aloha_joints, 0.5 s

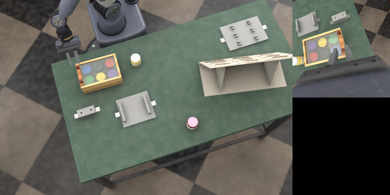R joints 66 4 121 -133 -48 -95, 296 -237 144, 60 -2 -80, -4 -100 0, 24. Torso joints 480. Base. Camera 1105 -55 1652, -32 6 -94, 31 95 -5
[1.159, 0.071, 2.115, -2.314, -0.832, -1.658, 0.21, 0.480, 0.000, 0.000, 0.000]

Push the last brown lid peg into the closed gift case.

[1.244, -0.089, 2.002, -2.448, -1.079, -1.496, 0.54, 0.480, 0.000, 0.000, 0.000]
